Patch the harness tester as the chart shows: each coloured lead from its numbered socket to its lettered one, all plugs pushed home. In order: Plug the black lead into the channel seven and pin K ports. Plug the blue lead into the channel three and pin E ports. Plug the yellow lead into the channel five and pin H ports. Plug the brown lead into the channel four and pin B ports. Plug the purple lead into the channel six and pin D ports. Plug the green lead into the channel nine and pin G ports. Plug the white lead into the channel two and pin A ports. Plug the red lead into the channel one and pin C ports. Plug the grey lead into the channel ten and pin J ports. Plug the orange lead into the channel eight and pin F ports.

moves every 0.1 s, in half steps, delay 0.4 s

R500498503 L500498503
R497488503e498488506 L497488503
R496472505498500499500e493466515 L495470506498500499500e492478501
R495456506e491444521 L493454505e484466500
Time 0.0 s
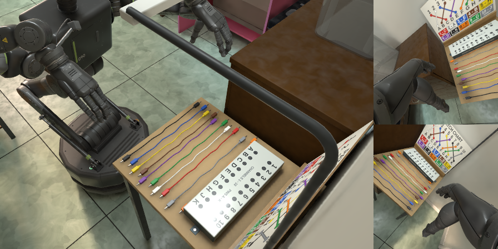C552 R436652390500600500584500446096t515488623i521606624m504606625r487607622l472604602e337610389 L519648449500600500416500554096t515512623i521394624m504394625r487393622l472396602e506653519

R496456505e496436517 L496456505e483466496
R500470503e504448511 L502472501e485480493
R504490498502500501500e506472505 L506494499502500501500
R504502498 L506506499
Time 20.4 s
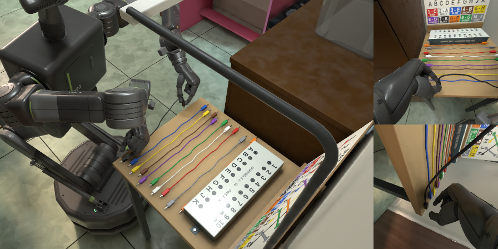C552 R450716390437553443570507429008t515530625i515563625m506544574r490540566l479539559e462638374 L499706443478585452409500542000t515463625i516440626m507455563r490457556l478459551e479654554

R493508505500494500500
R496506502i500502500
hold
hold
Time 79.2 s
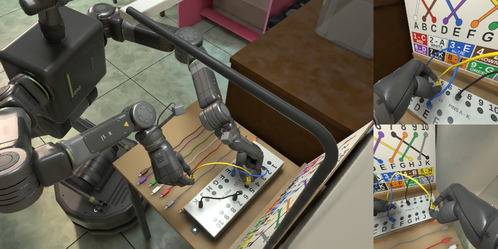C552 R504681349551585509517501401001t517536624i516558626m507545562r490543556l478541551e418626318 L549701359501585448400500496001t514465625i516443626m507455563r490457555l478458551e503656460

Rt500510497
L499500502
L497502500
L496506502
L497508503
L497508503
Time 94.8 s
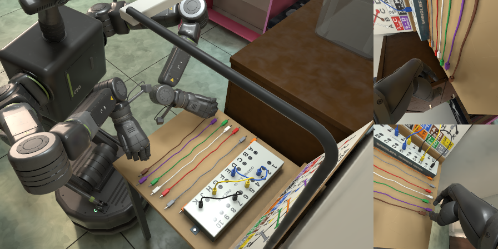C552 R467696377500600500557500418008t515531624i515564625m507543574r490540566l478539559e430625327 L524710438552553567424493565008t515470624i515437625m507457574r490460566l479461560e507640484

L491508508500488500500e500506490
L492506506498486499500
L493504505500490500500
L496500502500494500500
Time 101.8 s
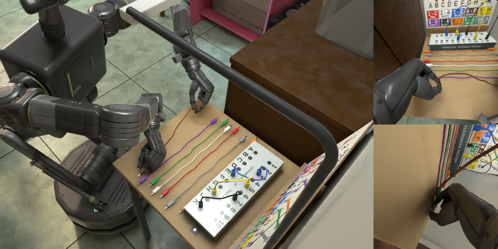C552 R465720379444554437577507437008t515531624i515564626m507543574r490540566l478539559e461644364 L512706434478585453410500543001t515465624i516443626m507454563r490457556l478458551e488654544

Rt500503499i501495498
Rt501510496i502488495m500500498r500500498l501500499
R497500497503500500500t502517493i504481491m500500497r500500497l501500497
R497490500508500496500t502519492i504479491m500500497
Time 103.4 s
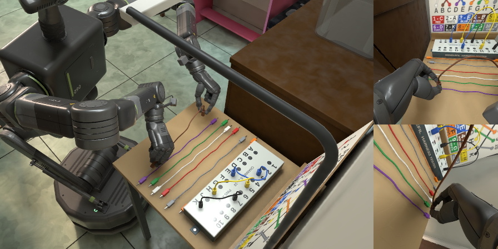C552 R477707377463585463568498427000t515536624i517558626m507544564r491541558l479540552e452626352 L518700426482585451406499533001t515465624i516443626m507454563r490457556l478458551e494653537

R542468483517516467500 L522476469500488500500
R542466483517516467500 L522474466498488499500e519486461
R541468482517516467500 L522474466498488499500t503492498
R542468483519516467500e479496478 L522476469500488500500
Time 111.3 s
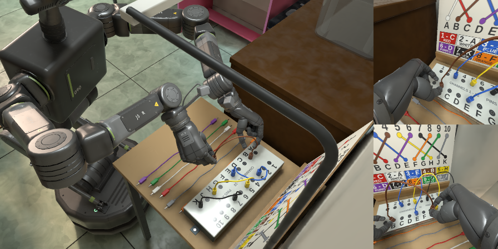C552 R520681365552585509518500402001t517536624i517558626m507545563r490543556l478542551e436627331 L552696388502585448400500496007t515469624i516436626m507457569r490459560l478460554e508652490

L472516541528524491500m500500501l501500502
L470514543529524490500
L469514542529526490500
R510498500500504500500 L469514542529526490500l500501501
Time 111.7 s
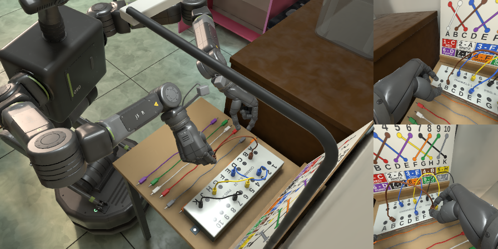C552 R520681365552585509518500402001t517536624i517558626m507545563r490543556l478542551e436627331 L546685397501589455400503504008t515469624i516436626m506456573r490460565l478460557e508643498

R530500501500508500500 L470516540528524491500
R562504504500512500500 L470518540528524491500e495486516
R590506504500518500500e562516566 L470518543528526491500e493484518
R603508504500520500500t500509497i501489496e573522585 L470516543529526490500
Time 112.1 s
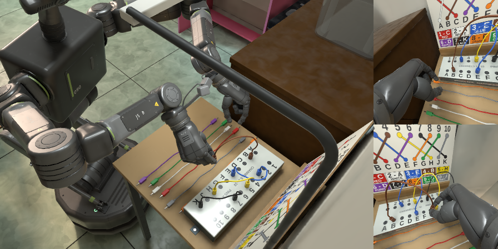C552 R520681365552585509518500402001t517536624i517558626m507545563r490543556l478542551e436627331 L541689406501596474403507523008t515469624i516436626m506456574r490460566l479460559e507641504

R604510505500522500500t500511496i502487495e569532592 L469516542529524490500
R588526499500518500500t500513495i502485494e558544584 L467516540529524490500
R562550494500512497500t501516495i503484494e542552560 L467518540529524493500
R533564488t502518494i503482493e525546533 L471512536526522493500
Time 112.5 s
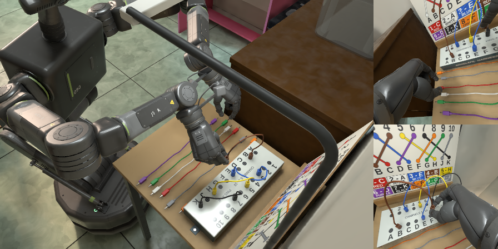C552 R532682365552585505509500400001t517536624i517558626m507545563r490543556l478542551e445629339 L535693415505600493409507541008t515469624i516436626m506456574r490460566l478461560e505639508

R514568489t502520493i503481492 L476510527521518494500
R503554493i501480491 L485506516512510494500
R500538497t502516494i499482493 L492502506
R498522499500500500500t502510497i499488496
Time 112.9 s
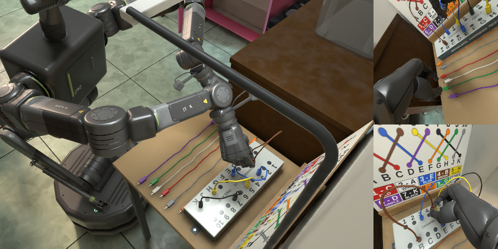C552 R550688365551586499497500400000t516536624i517557625m507545563r490543556l478542551e456637355 L529697425512599511418504557008t515469624i516436626m506456574r490460566l478461560e504636512

Rt502509498i502490497
hold
Rt502510497
hold
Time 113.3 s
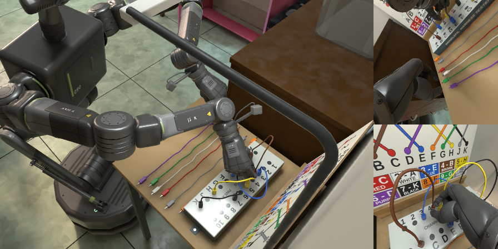C552 R553700363552585498496500400000t514537624i516558626m507545563r490543556l478542551e458644357 L526698429517597520423500564008t515469624i516436626m506456574r490460566l478461560e503636513

hold
hold
R497498497 L497498497
hold
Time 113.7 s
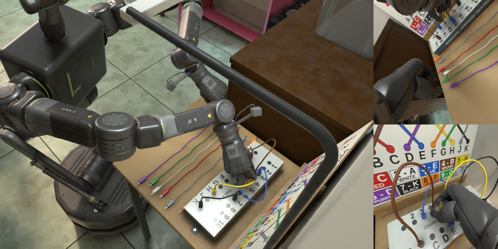C552 R553701363552585498497500400000t514536625i516558626m507545563r490543556l478542551e458644357 L526698429517597520423500564008t515469624i516436626m506456574r490460566l478461560e503636513

L497498497
hold
hold
R497500500
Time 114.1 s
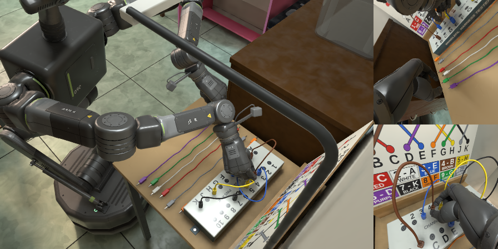C552 R553701363552585498496500400000t514536624i516558626m507545563r490543556l478542551e458644357 L526698429517597520423500564008t515469624i516436626m506456574r490460566l478461560e503636513

R499502502
R499506502
R497508500
R496508499
R497508500
R497506500
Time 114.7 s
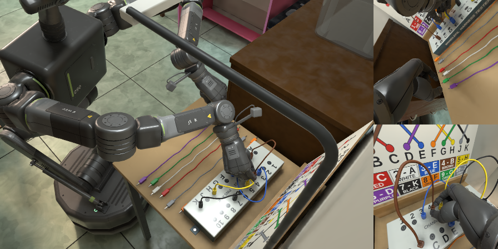C552 R553702363552585498496500400000t514536624i516558626m507545563r490543556l478542551e458645357 L526698429517597520423500564008t515469624i516436626m506456574r490460566l478461560e504636513

Rt502512496i502487495
Rt502514495i502485494
Rt502516495i502483494
Rt503518494i503481493
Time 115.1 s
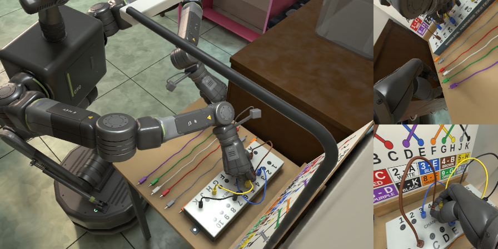C552 R553703363552585498497500400000t514536624i516558626m507545563r490543555l478542551e458646357 L526698429517597520423500564008t515469624i516436626m506456574r490460566l478461560e504636513

Rt503520493i504479492
Rt503521492
Ri498479491
R498502496t505524490i492479490
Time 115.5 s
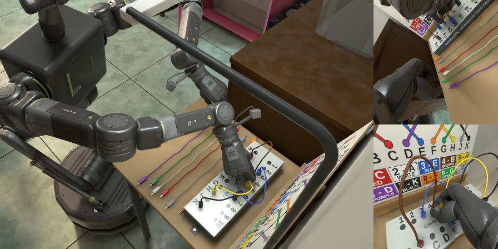C552 R553704363552585498497500400000t514537624i516558626m507545563r490543555l478542551e459646357 L526698429517597520423500564008t515469624i516436626m506456574r490460566l478461560e504636513

R498508493t507524490i493479489
R496516492t509523490i498475487
R494524495t511524490i503473487
R495528496
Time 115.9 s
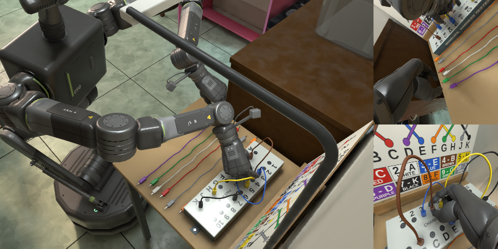C552 R552704364552585498497500400000t510540623i526554626m507545563r490543555l478542551e459646357 L526698429517597520423500564008t515469624i516436626m506456574r490460566l478461560e504636513

R497530495
R501534496
R501536498
R500534503
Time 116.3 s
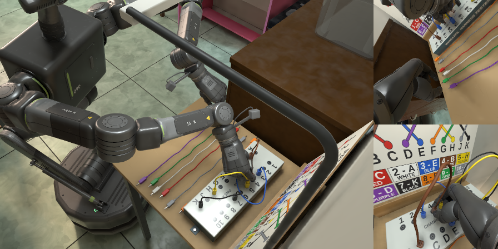C552 R553704363553585498497500400000t506538623i517555625m507545562r490543555l478542551e458647357 L526698429517597520423500564008t515469624i516436626m506456574r490460566l478461560e504636513

R497522507
R495522506
R493518505 L498498499
R495512503
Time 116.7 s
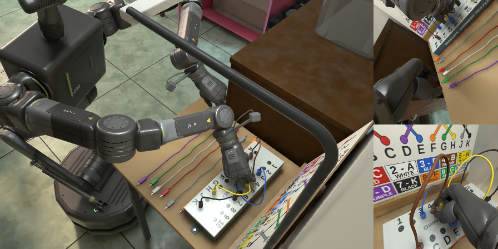C552 R553706362553585498496499400000t503538623i517553625m507545563r490543555l478542550e459648357 L526699429517597520423500564008t515469624i516436626m506456574r490460566l478461560e504636513

R495504503
R495502503
R496502505
hold
